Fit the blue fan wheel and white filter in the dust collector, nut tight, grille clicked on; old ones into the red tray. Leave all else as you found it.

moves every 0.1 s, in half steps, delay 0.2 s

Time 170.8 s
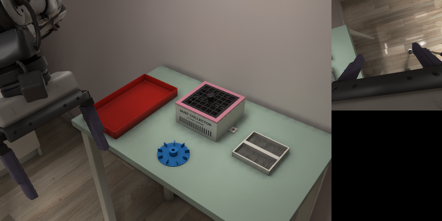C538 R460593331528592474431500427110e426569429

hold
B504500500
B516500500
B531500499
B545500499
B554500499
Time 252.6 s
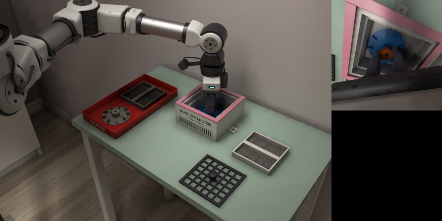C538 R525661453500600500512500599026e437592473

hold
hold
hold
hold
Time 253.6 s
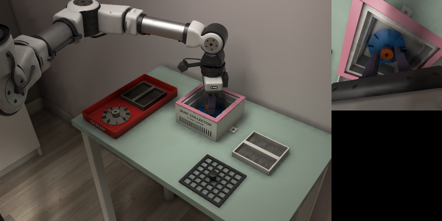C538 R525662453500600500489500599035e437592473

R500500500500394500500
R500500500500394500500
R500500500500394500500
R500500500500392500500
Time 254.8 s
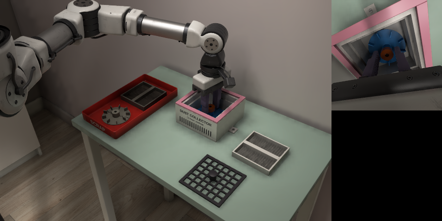C538 R525661453500600500436500423035e437592473

R500500500500394500500e498506499
R500500500501394498500
R500500500500394500500
R500502500500394500500
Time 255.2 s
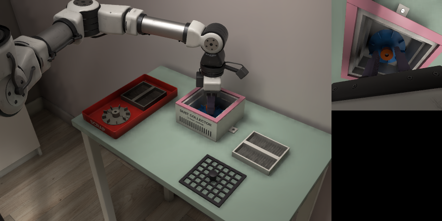C538 R525661453500600500509500400035e437593473

R500500500502394501500
R500500500502394501500
R500500500500396500500
R500500500500414500500e496512501
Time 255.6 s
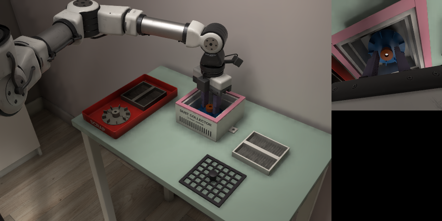C538 R525661453500600500577500436035e437592473

R500500500500438500500
R500500500500468500500
hold
R500500500
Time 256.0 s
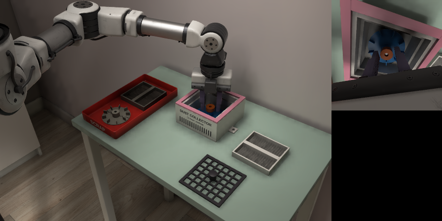C538 R525661453500600500599500487035e437594473

R500500500500500500465
hold
hold
hold
hold
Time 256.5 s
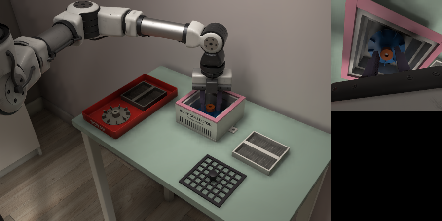C538 R525661453500600500599500488027e437594473

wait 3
R500500500500522500500
R500500500500548500500
R500500500500574500500
R500500500500594500500
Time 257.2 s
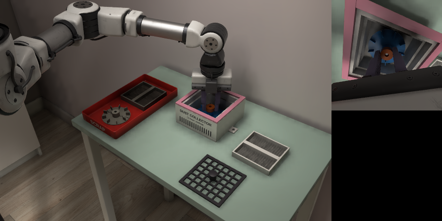C538 R525661453500600500597500477026e437594473

R500500500500604500500
R500500500500606500500
R500500500498606499500
R500500500498606499500
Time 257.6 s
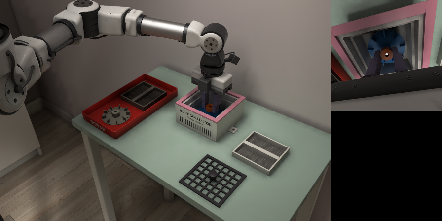C538 R525661453500600500561500421026e437593473

R500500500500606500500
R500500500499608502500e500502500
R500500500497608501500
R500500500497606501500
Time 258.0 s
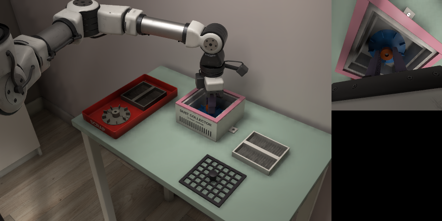C538 R525661453500600501487501401026e437592473

R500500500497606501500
R500500500497606501500
R500500500499606502500
R500500500499606502500
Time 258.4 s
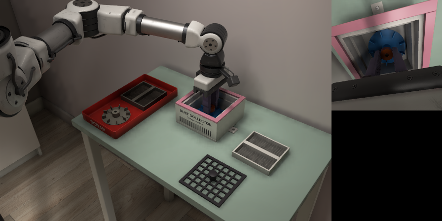C538 R525662453500600500421501439026e437592473

R500500500499608502500
R500500500499608502500
R500500500499606502500
R500500500499606502500
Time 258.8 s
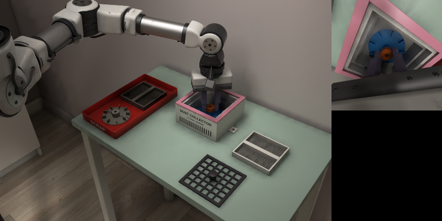C538 R525662453501600500400501503026e437592473

R500500500499606502500
R502500501499606502500
R502500501499608502500
R502500501499604502500
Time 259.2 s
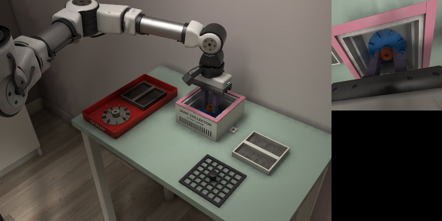C538 R524662453501600500439501579026e437592473

R502500501501584503500
R502500501500562500500
R502500501500534500500
hold
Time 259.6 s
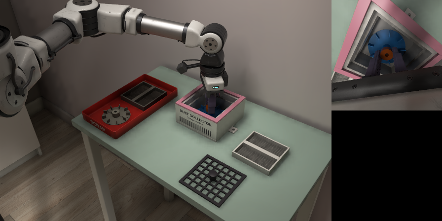C538 R524662453500600500502500600026e437592473

hold
R502500501500500500510
R502500501500500500509
hold
hold
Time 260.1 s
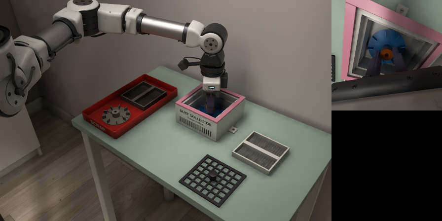C538 R524662453500600500512500599026e437591473

hold
hold
hold
hold
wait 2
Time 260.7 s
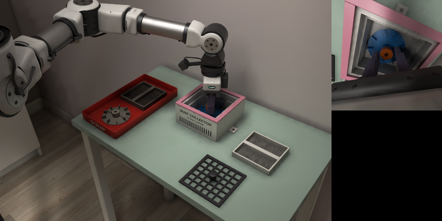C538 R525662453500600500512500599035e438591473

R500500500500478500500
R500500500500452500500e497506501
R500500500500424500500
R500500500502406501500
R500500500502396501500
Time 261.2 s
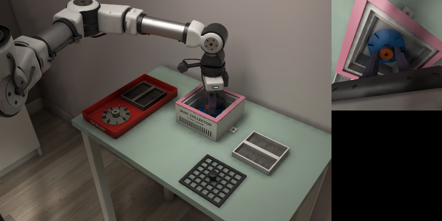C538 R525662453500600500480500598035e437592473

R500500500501394498500
R500500500501394498500
R500500500500394500500
R500500500500394500500
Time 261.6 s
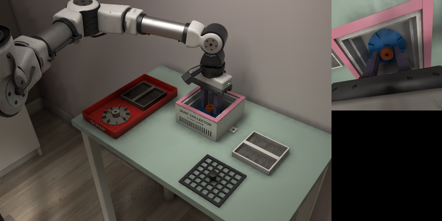C538 R525662453500600500423500564035e437592473

R500500500500394500500
R498500499500392500500
R498500499500392500500
R500500500502394501500
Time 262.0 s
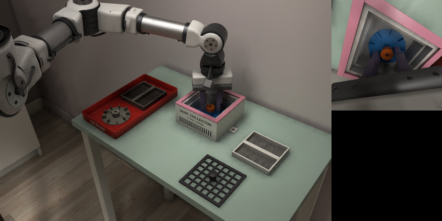C538 R525662453500600500402500481035e437591473

R500500500502394501500
R500500500500394500500
R500500500500394500500
R500500500500394500500
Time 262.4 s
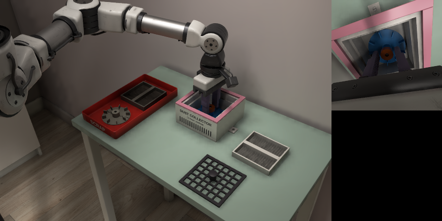C538 R525662453500600500444500417035e438590473

R500500500500394500500
R500500500503394499500
R500500500503394499500
R500500500500394500500
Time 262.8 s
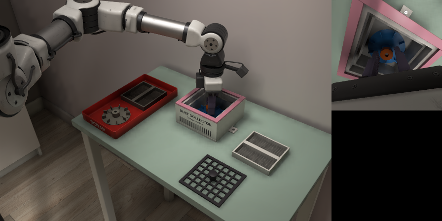C538 R524662453500600500519500402035e438589473

R500500500500392500500
R500500500500392500500
R500500500500398500500
R500500500500416500500
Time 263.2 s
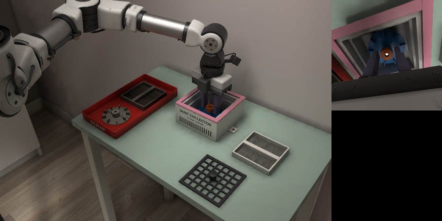C538 R525662453500600500583500444035e438588473

R500500500502438501500
R500500500502466501500
hold
hold
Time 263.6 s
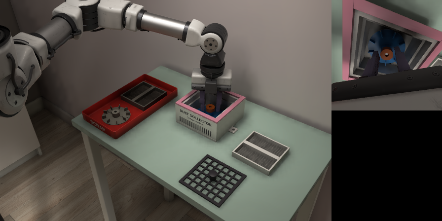C538 R524662453500600500599500488035e438587473

R500500500500500500465
hold
hold
hold
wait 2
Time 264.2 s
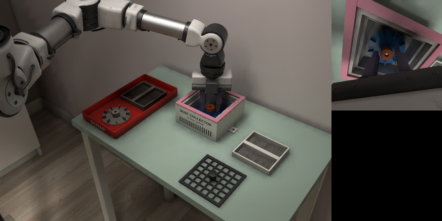C538 R524662453500600500599500489027e438587473

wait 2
R500500500500522500500
R500500500498548499500
R500500500498576499500
R500500500500594500500
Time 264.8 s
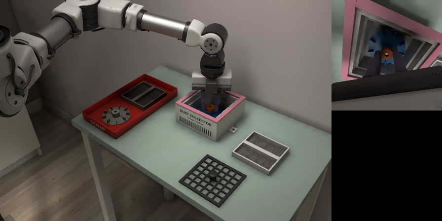C538 R524662453500600500598500478026e438587473

R500500500498604499500
R500500500497606501500
R500500500500606500500
R500500500498606499500
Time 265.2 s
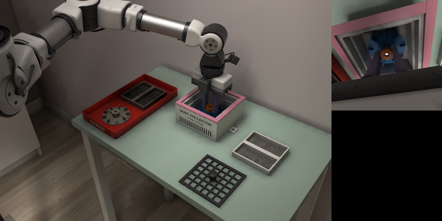C538 R524662453500600500561500421026e438588473

R500500500497608501500
R500500500499608502500
R500500500499606502500
R500500500497606501500
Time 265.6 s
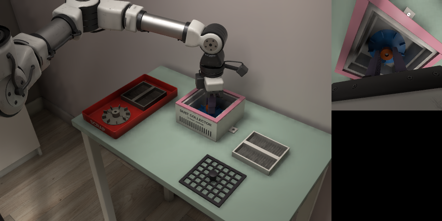C538 R524662453500600500487500401026e438588473

R500500500497606501500
R500500500497606501500
R500500500497608501500
R500500500499608502500
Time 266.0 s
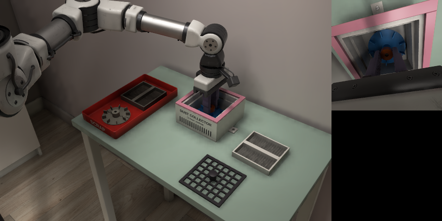C538 R524662453500600500421500439026e438589473

R500500500499606502500
R500500500499606502500
R500500500499606502500
R500500500499606502500
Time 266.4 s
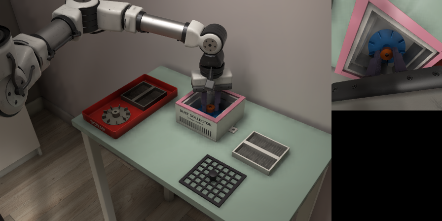C538 R524662453501600500401501513026e437589473

R500500500499608502500
R500500500499608502500
R500500500499606502500
R500500500499602502500
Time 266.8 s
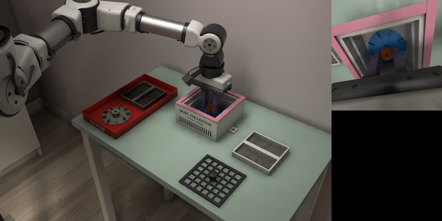C538 R524662453501600500439501580026e437590473

R500500500501584503500
R500500500501562503500e502520501
R500500500499534502500
R500500500500512500500
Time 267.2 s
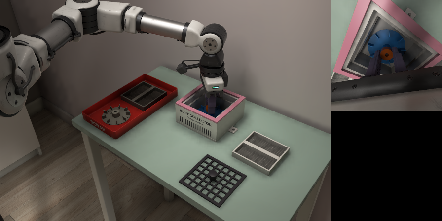C538 R524662453500600500502500600026e437591473

hold
hold
R500500500500500500510
R500500500500500500509
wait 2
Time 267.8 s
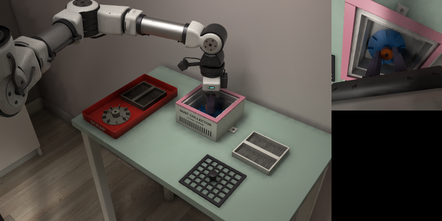C538 R524662453500600500512500599026e437592473

hold
hold
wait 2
R500500500500478500500
R500500500500452500500
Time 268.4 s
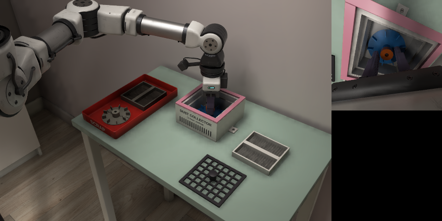C538 R524662453500600500512500599035e437592473

R500500500502424501500
R500500500502402501500
R500500500500392500500
R500500500500390500500
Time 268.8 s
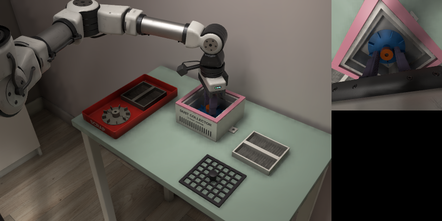C538 R524662453500600500461499592035e437592473

R502500501500392500500
R502500501500392500500
R500500500500390500500
R498500499502390501500
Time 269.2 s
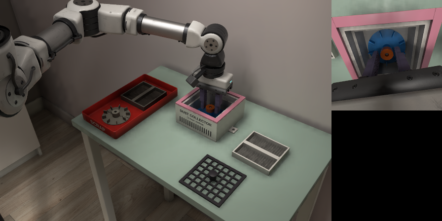C538 R525662453500600500407500536035e438592473

R498500499502392501500
R500500500501392498500
R500500500501390498500
R500500500500390500500
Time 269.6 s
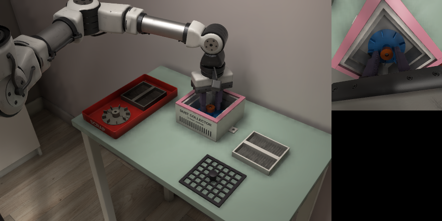C538 R525662453500600500406500467035e438591473

R500500500500390500500
R500500500500392500500
R500500500502392501500
R500500500502390501500
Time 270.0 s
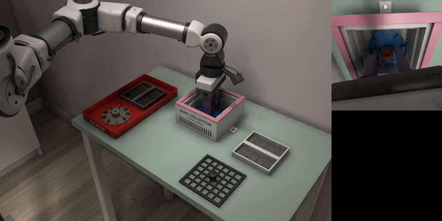C538 R525662453500600500468500405035e438590473

R500500500500390500500
R500500500501390498500
R500500500503390499500
R500500500502392501500
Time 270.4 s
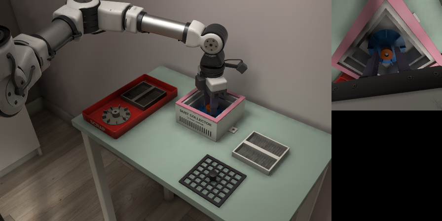C538 R524662453500600500546500411035e438589473

R500500500500392500500
R500500500500392500500
R500500500500390500500
R500500500500394500500
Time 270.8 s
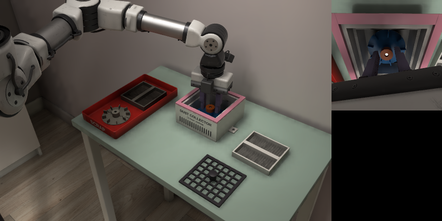C538 R525662453500600500593500462035e438588473

R500500500500414500500
R500500500500438500500
R500500500500466500500
R500500500502488501500
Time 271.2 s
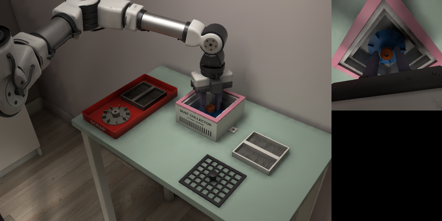C538 R524662453500600500594500534035e438587473

hold
R500500500500500500465
hold
hold
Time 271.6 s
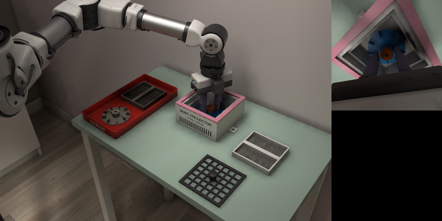C538 R524662453499600500592500540035e438587473

hold
hold
hold
hold
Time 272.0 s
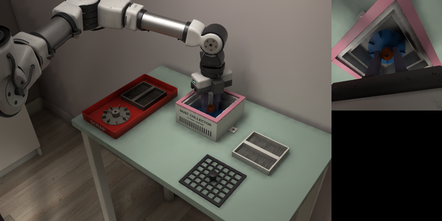C538 R524662453500600500592500540026e438587473

hold
R500500500500522500500
R500500500500546500500
R500500500500574500500
R500500500498594499500
R500500500498602499500
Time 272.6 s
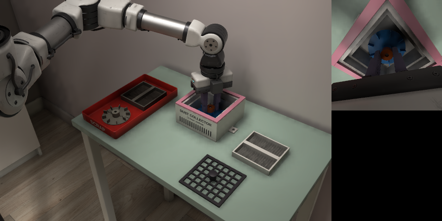C538 R524662453500600500598500518026e438587473

R500500500500604500500
R500500500500604500500
R500500500497604501500
R500500500497604501500
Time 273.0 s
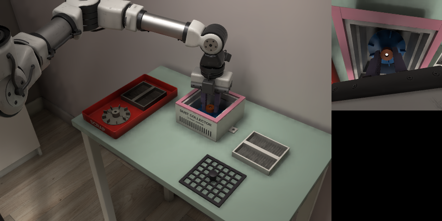C538 R525662453500600500584500446026e438587473

R500500500500606500500
R500500500500606500500
R500500500497604501500
R500500500499604502500
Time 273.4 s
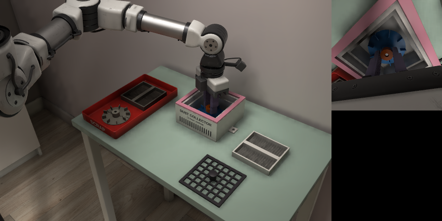C538 R525662453500600500522500402026e438588473

R500500500499604502500
R500500500497604501500
R500500500497606501500
R500500500499606502500
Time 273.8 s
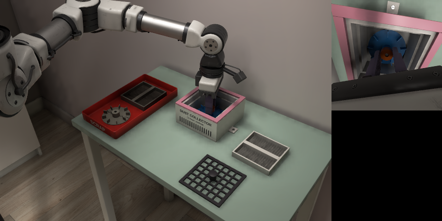C538 R525662453500600500448500414026e438589473

R500500500499604502500
R500500500497604501500
R499500502499602502500
R499500502499584502500
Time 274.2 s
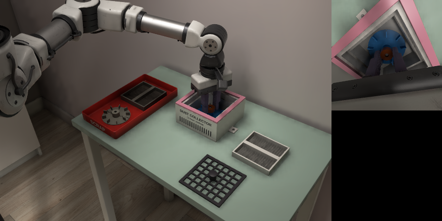C538 R525662453500600500403500475026e437589473

R500500500499562502500
R500500500499536502500
hold
R500500500500506500500
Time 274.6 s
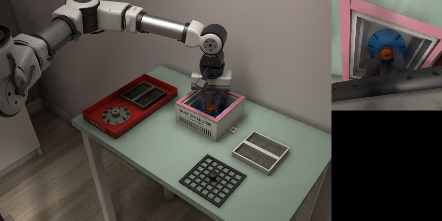C538 R524662453500600500404500527027e438589473

hold
R500500500500504500513
hold
hold
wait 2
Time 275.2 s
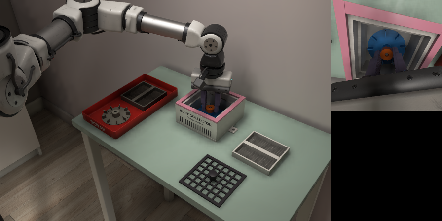C538 R524662453500600500404500529027e438589473

hold
hold
hold
R500488500e497522503
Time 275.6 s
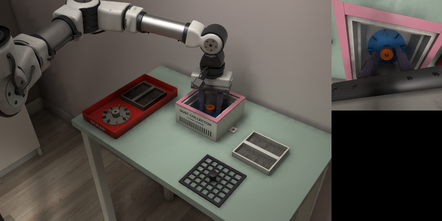C538 R524662453500600500405500531040e438589473

R501476498
R504458495499496497500
R510442488497490497492
R518444476492482493500
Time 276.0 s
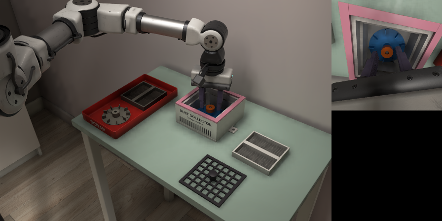C538 R525657453501600500405501530040e437590473

R525462466487474489500
R528480463485470487500
R531490461485468487500
R532496460485468489500
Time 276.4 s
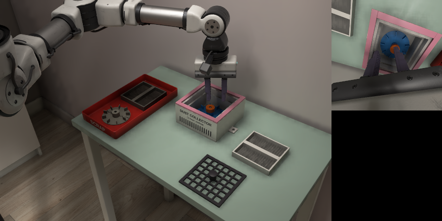C538 R530648446508599492401509513032e437589473

R532500460482470490500
R531500461480470490500
R531500461480470490500
R531500461482470492500
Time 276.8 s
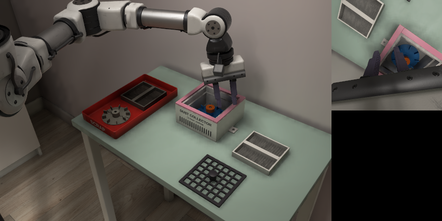C538 R536648438518597483402516488032e439593473

R532498460480470492500
R532498460479472493500
R531498461479472493500
R531500461476472495500
